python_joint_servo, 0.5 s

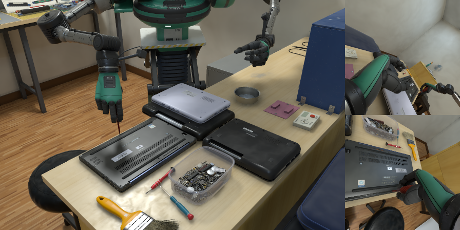R joints 59 56 -58 106 48 -74 42, 531 -234 89, -15 -7 -99, 99 5 -16, 9, tips 17 32 124, 25 58 125, 7 56 125, -10 43 56, -22 42 51. L joints -66 59 31 137 41 22 95, 363 211 207, 37 -93 -2, -93 -36 -3, 42, tips 15 -18 124, 23 -75 126, 6 -75 125, -10 -40 66, -21 -39 60. Torso joints 229. Base. Camera 1373 -137 584, -85 8 -51, 11 99 -2
right.servo_j([1.024, 0.973, -1.018, 1.854, 0.841, -1.295, 0.729])
right.gripper.move(0.009)
right.move_thumb(0.017, 0.032, 0.124)
right.move_index(0.025, 0.058, 0.125)
right.move_middle(0.007, 0.056, 0.125)
right.move_ring(-0.010, 0.043, 0.056)
right.move_little(-0.022, 0.042, 0.051)
left.servo_j([-1.152, 1.023, 0.542, 2.398, 0.717, 0.388, 1.653])
left.gripper.move(0.042)
left.move_thumb(0.015, -0.018, 0.124)
left.move_index(0.023, -0.075, 0.126)
left.move_middle(0.006, -0.075, 0.125)
left.move_ring(-0.010, -0.040, 0.066)
left.move_little(-0.021, -0.039, 0.060)
torso.move(0.229)
base.move(0.000, 0.000, 0.000)

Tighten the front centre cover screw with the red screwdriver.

right.servo_j([1.012, 0.826, -0.993, 1.811, 0.642, -1.658, 1.358])
right.gripper.move(0.001)
right.move_thumb(0.018, 0.049, 0.119)
right.move_index(0.022, 0.048, 0.122)
right.move_middle(0.006, 0.053, 0.124)
right.move_ring(-0.010, 0.044, 0.056)
right.move_little(-0.021, 0.042, 0.050)
left.servo_j([-1.149, 1.024, 0.540, 2.398, 0.719, 0.385, 1.652])
left.move_thumb(0.015, -0.018, 0.125)
left.move_ring(-0.010, -0.041, 0.066)
